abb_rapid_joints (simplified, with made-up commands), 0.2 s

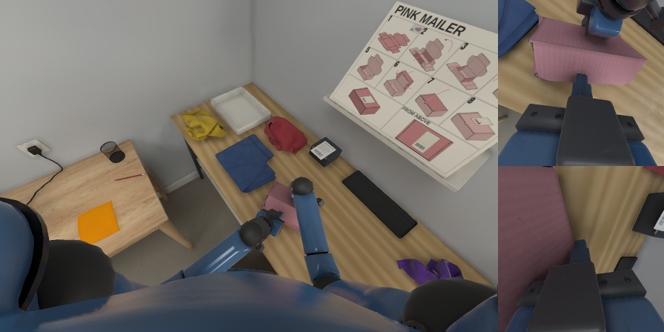R joints -10 1 95 -15 -74 -55, 527 -191 71, 41 -18 -89, 82 -36 45, 0. L joints -49 -14 110 -8 -51 22, 381 -91 119, 55 -46 -69, -53 -84 15, 0. Torso joints 775. Base. Camera 100 6 888, 55 5 -83, 9 -100 0
T_ROB_R: MoveAbsJ [-10.2,0.6,95.1,-14.8,-73.6,-54.6], v10, fine, tool0;
T_ROB_R: g_MoveTo 0.0;
T_ROB_L: MoveAbsJ [-48.6,-13.7,109.7,-7.8,-50.6,22.4], v10, fine, tool0;
T_ROB_L: g_MoveTo 0.0;
Set_torso [774.6];
Set_base [0.0,0.0,0.0];

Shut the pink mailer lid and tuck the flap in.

T_ROB_R: MoveAbsJ [-10.7,-0.2,94.9,-15.7,-71.8,-54.2], v20, fine, tool0;
T_ROB_L: MoveAbsJ [-48.7,-12.8,106.2,-10.4,-45.8,24.2], v80, fine, tool0;
Set_base [-0.2,0.1,0.0];
